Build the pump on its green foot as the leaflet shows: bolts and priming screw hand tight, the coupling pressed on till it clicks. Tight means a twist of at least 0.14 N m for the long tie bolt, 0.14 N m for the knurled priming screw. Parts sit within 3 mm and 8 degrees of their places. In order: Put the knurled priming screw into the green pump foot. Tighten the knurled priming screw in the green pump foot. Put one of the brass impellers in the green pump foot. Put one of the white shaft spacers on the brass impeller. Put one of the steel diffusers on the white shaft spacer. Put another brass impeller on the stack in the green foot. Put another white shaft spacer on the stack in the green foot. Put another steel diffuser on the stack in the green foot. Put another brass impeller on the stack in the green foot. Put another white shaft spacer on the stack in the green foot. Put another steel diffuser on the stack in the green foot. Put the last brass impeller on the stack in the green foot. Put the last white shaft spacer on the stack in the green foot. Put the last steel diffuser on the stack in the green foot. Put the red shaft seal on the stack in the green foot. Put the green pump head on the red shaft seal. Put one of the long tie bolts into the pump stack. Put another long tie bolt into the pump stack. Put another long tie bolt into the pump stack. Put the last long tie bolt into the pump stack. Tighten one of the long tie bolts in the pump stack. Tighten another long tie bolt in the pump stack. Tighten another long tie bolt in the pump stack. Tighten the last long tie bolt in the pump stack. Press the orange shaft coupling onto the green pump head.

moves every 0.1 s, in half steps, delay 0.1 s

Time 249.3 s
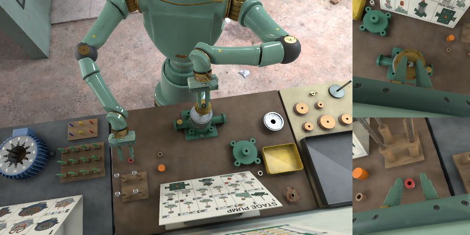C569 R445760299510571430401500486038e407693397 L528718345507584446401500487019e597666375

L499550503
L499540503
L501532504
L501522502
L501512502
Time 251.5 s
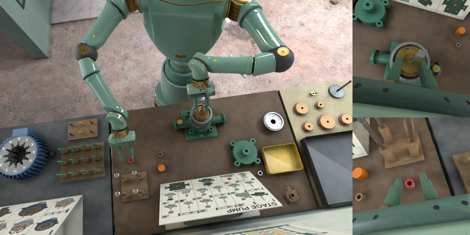C569 R445760299510571430401500486038e408693397 L528730349507584446401500487034e595671373

L511462543500496500500
L534480513502492499500
L560504477502490499500
L578520452502488499500
L587528440500486500500
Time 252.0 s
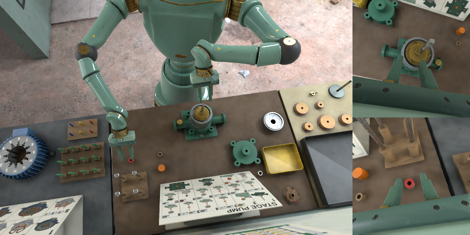C569 R445760299510571430401500486038e407693397 L536725353510584447402500482034e604669377

L588528438500484500500
L588528438500484500500
L588528436498484501500
L585530433498484501500
L579534430497486499500
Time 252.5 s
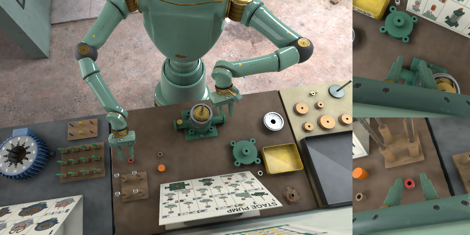C569 R445760299510571430401500486038e407693397 L558733336517584449405500468034e619678386

L574536426499486498500
L571538423500484500500
L563538419498484501500
L558542416498486501500
L555542413497486499500
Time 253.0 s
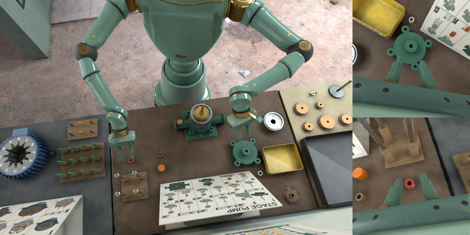C569 R445760299510571430401500486038e407693397 L577743315524584452411500455034e619685386

L555542413497486499500
L553542414498486501500
L551542415498486501500
L548538418496486499500
L544532425496488499500
